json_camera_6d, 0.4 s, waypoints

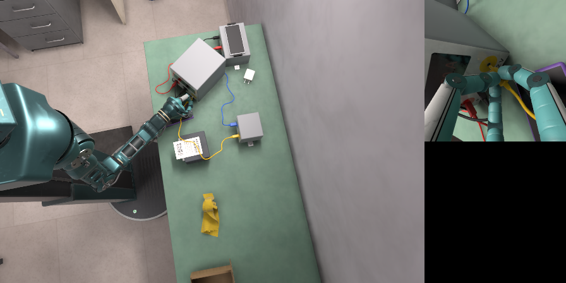R -107 -189 1261, 51 -43 75, -46 60 66, 1, tips 0 -1 146, 11 7 152, -11 6 152. Base. Camera 1253, 0 -19 -98
{"arm": {"position": [-0.107, -0.189, 1.261], "rotation": [0.731, 0.674, -0.106, -0.458, 0.599, 0.657], "gripper": 0.001, "thumb": [0.000, -0.001, 0.146], "index": [0.011, 0.007, 0.152], "middle": [-0.011, 0.006, 0.152]}, "base": [0.000, 0.000, 0.000]}

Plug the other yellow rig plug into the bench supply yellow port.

{"arm": {"position": [-0.102, -0.193, 1.264], "rotation": [0.732, 0.673, -0.105, -0.459, 0.601, 0.654], "gripper": 0.002, "thumb": [0.000, 0.002, 0.144], "index": [-0.010, -0.006, 0.138], "middle": [0.011, -0.006, 0.137]}, "base": [0.000, 0.000, 0.000]}
